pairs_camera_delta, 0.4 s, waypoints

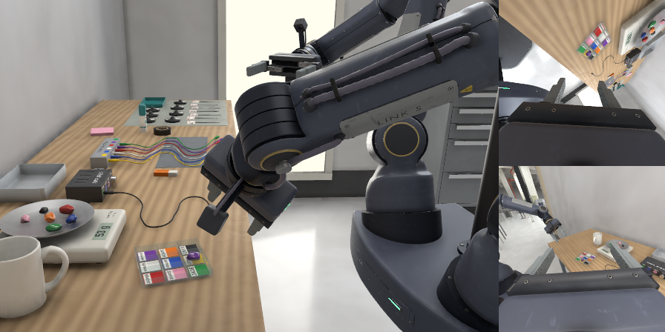R 55 -202 1019, -52 34 -79, -86 -17 49, 110. L -20 61 659, -20 45 87, -77 -63 15, 63. Camera 435, 1 -95 -32

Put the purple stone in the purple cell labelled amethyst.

R: position x=+0 y=+0 z=+0 rotation rx=+0.0 ry=+0.0 rz=+0.0 | L: position x=-27 y=-4 z=+44 rotation rx=-16.1 ry=+5.2 rz=+11.8 grip=-9
